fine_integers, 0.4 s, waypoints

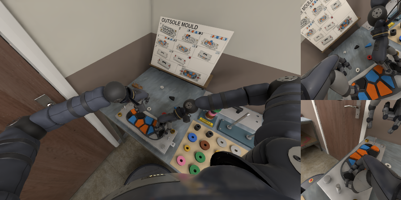R 319 -131 48, -45 31 -84, 54 84 2, 10, tips 16 29 124, 16 65 125, 7 44 64, -10 42 57, -22 41 52. L 437 -55 174, 1 0 -100, -61 79 -1, 33, tips 14 -13 124, 15 -80 126, 6 -43 74, -10 -40 66, -21 -39 59. Base. Head -14 52. Camera 123 -18 631, 60 -15 -79, -25 -97 0
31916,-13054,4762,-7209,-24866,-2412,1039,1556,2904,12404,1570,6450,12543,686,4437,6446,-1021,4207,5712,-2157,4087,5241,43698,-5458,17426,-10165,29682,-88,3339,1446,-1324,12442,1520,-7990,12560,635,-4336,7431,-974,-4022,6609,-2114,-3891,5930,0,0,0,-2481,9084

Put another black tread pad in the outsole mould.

31904,-13075,4901,-7094,-24890,-2382,1214,1543,2709,12430,1560,6657,12544,685,4447,6451,-1065,4166,5736,-2107,4080,5249,43687,-5468,17411,-10166,29685,-85,3346,1457,-1289,12442,1524,-7964,12559,636,-4337,7442,-979,-4032,6589,-2085,-3894,5931,1,0,0,-2467,9076
